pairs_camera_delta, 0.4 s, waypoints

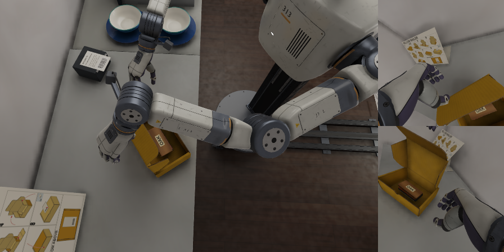R -158 -159 893, 16 54 82, -71 64 -28, 30, tips 15 25 125, 21 70 125, 4 69 125, -13 70 122, -27 72 109. L -194 47 663, 8 26 96, 84 -53 7, 46, tips 15 -16 124, 21 -77 126, 4 -77 125, -13 -78 122, -27 -80 109. Base. Camera 1728, 1 -33 -95

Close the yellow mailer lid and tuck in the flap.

R: position x=-31 y=-47 z=+6 rotation rx=+3.3 ry=+1.2 rz=+2.3 grip=-1 thumb thumb_x=+0 thumb_y=+0 thumb_z=+0 index index_x=+0 index_y=+0 index_z=+0 middle middle_x=-1 middle_y=+0 middle_z=+0 ring ring_x=+0 ring_y=+0 ring_z=+1 little little_x=+0 little_y=+0 little_z=+0 | L: position x=+21 y=+5 z=+51 rotation rx=+1.5 ry=+2.8 rz=-1.3 grip=-1 thumb thumb_x=+0 thumb_y=+0 thumb_z=+0 index index_x=+0 index_y=+1 index_z=+0 middle middle_x=+0 middle_y=+1 middle_z=+0 ring ring_x=+0 ring_y=+1 ring_z=+0 little little_x=+0 little_y=+1 little_z=+0 | base forward=+0 left=+0 turn_left=+0.0
